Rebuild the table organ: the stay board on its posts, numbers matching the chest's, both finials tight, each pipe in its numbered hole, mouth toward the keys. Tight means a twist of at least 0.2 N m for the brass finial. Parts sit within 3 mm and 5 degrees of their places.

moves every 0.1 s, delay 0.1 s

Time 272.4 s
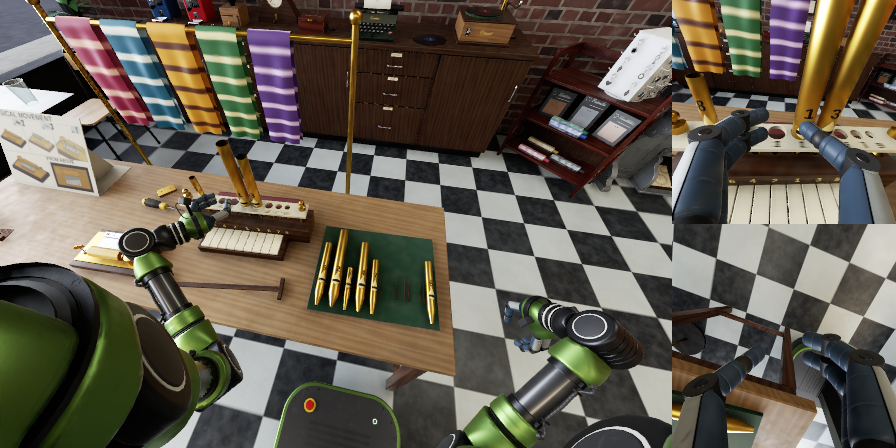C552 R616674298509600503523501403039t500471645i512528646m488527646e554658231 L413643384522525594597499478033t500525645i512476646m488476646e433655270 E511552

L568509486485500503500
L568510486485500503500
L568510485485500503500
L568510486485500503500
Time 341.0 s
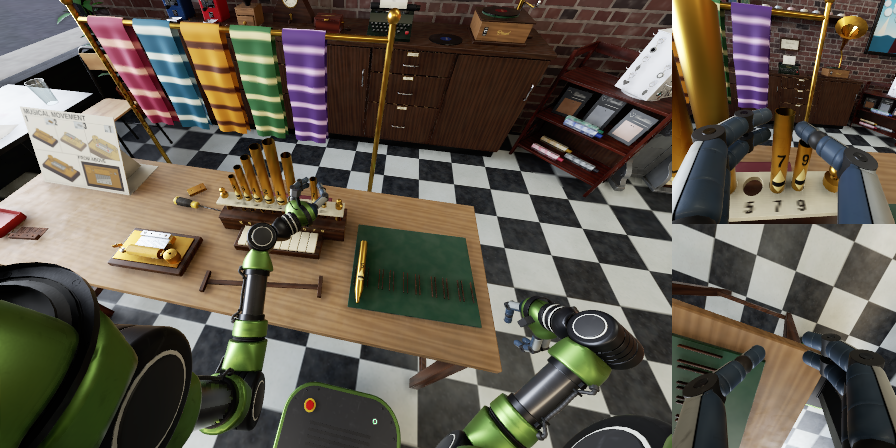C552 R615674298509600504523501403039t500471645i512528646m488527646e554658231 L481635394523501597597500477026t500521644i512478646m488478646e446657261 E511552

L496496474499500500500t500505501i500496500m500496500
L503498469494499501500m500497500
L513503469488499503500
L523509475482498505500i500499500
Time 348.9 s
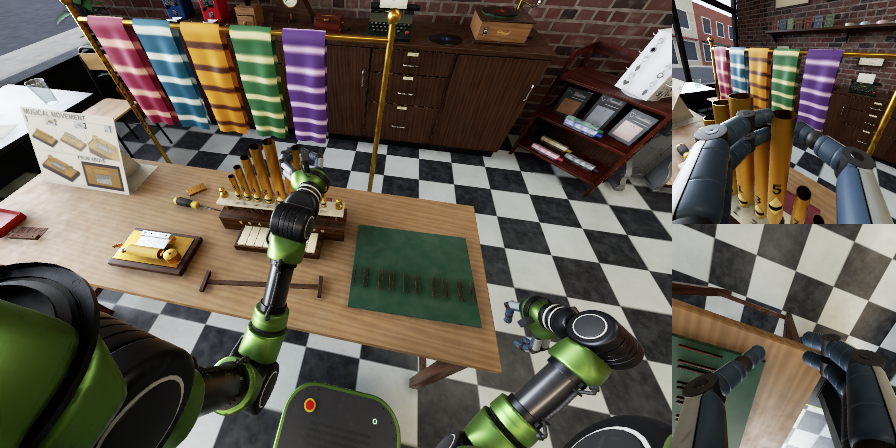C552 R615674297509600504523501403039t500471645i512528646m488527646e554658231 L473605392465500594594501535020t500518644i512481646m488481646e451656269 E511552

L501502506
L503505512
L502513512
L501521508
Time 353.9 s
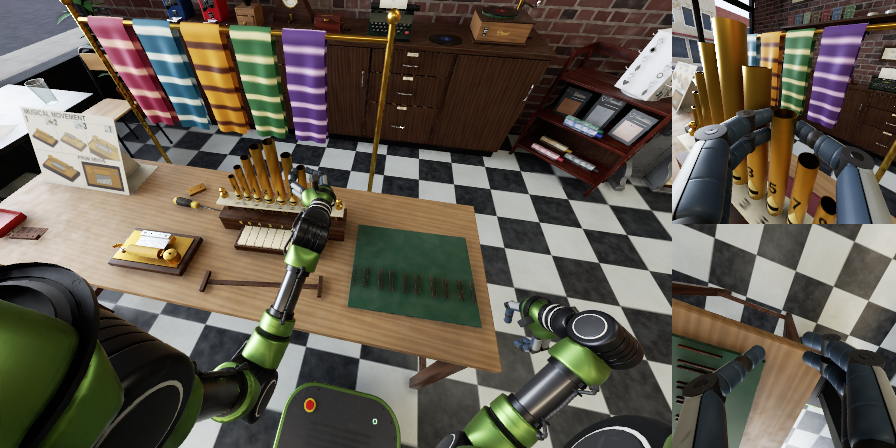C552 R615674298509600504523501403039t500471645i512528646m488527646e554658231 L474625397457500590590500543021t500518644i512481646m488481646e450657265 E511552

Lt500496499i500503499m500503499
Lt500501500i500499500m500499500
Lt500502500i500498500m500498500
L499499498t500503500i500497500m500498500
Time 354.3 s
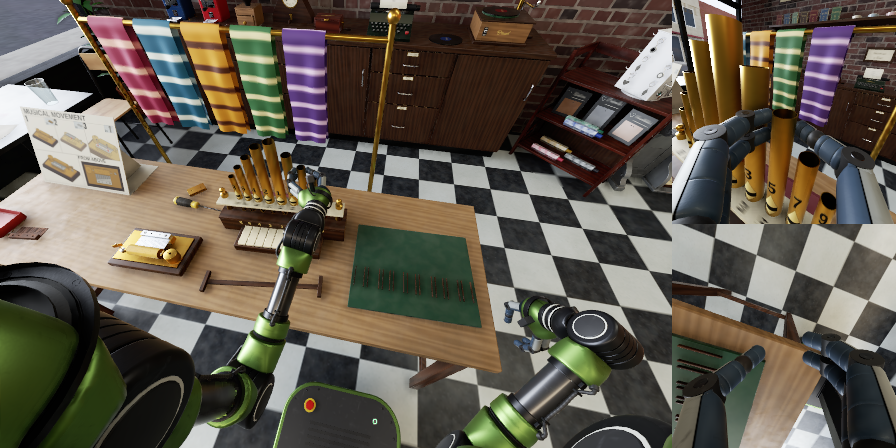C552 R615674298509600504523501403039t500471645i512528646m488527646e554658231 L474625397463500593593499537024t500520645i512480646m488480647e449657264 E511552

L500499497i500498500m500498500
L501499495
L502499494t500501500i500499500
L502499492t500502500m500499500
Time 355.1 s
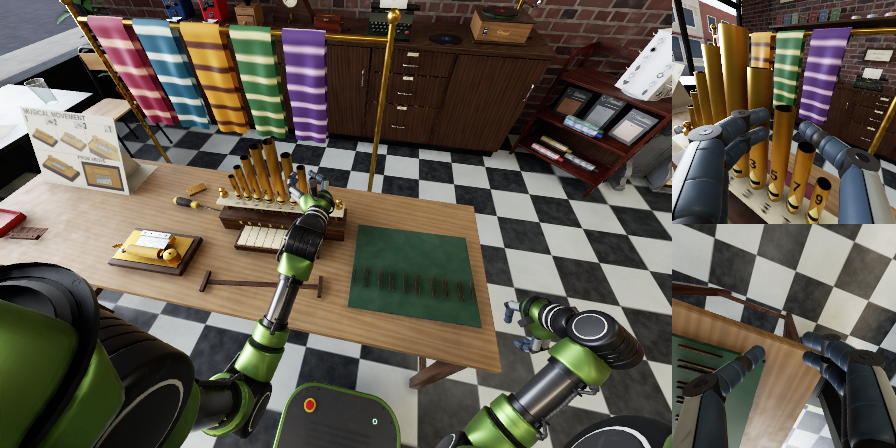C552 R615674297509600503523501403039t500471645i512528646m488527646e554658231 L476624391463500593593499537035t500526645i512475646m488474647e448657260 E511552

L496512444t500508500m500492500
L491521441i500497500
L488527440
L488527443
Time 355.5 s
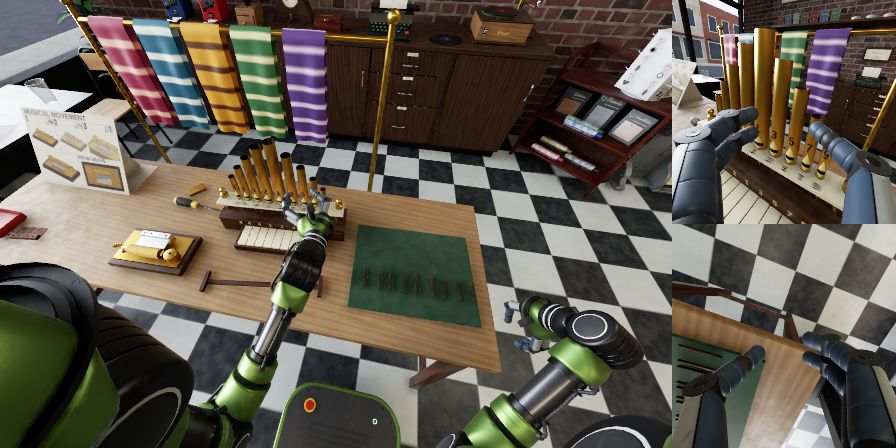C552 R615674298509600504523501403039t500471645i512528646m488527646e554658231 L474629373463500593593499537055t500536645i512465646m488465647e441657245 E511552

L491519460
L495510478
hold
hold
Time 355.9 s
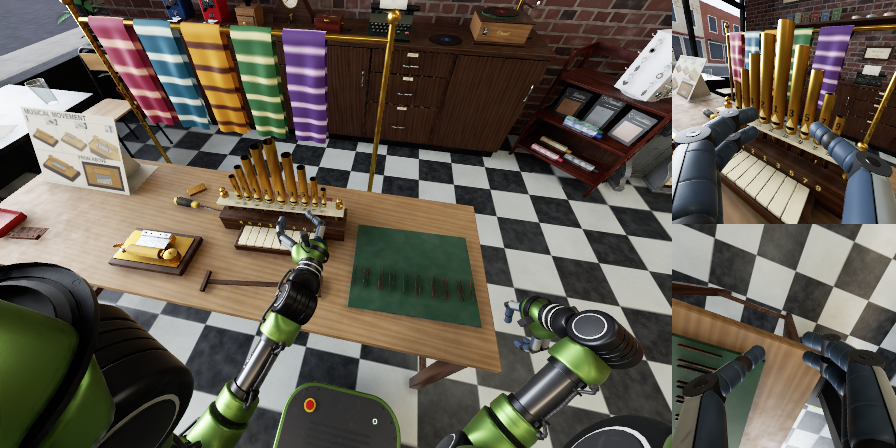C552 R616674298509600504523501403039t500471645i512528646m488527646e554658232 L472635361463500593593499537055t500537645i512465646m488465647e431654231 E511552

hold
hold
hold
hold
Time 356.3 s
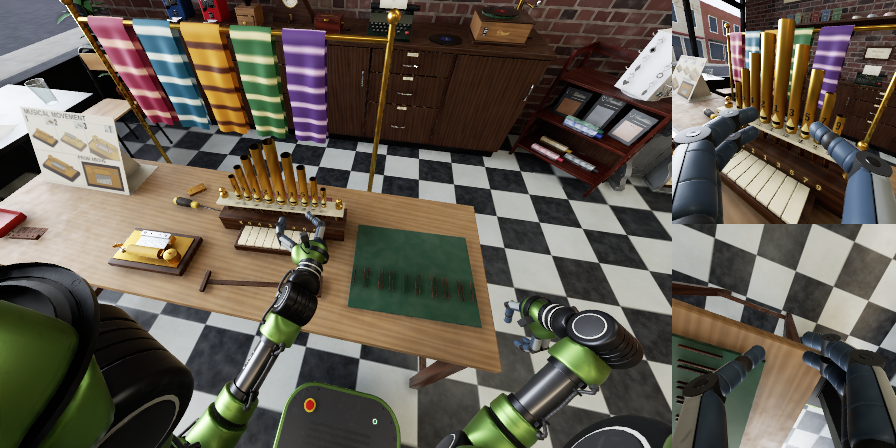C552 R615674298509600504523501403039t500471645i512528646m488527646e554658231 L471635360463500593593499537055t500537645i512465646m488465647e431654231 E511552

hold
L499500499
hold
hold
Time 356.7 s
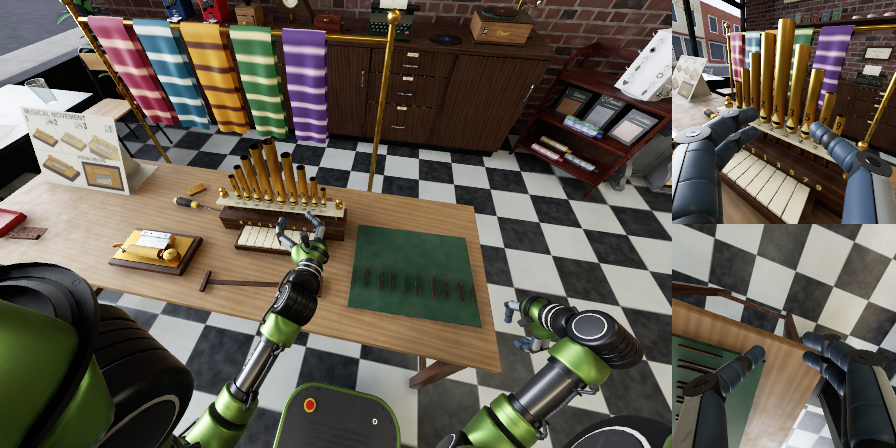C552 R615674298509600504523501403039t500471645i512528646m488527646e554658231 L471635360463500593593499537055t500537645i512465646m488465647e431654231 E511552

hold
hold
hold
hold
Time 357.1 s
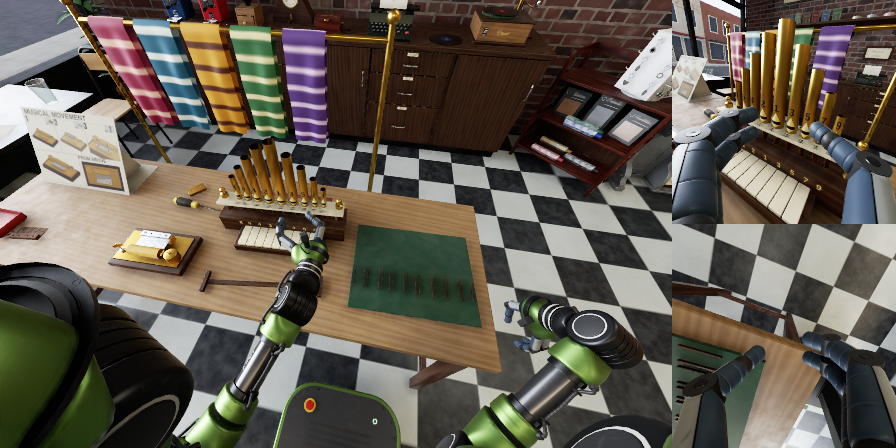C552 R615674298509600504523501403039t500471645i512528646m488527646e554658231 L471635360463500593593499537055t500537645i512465646m488465647e431654231 E511552

done
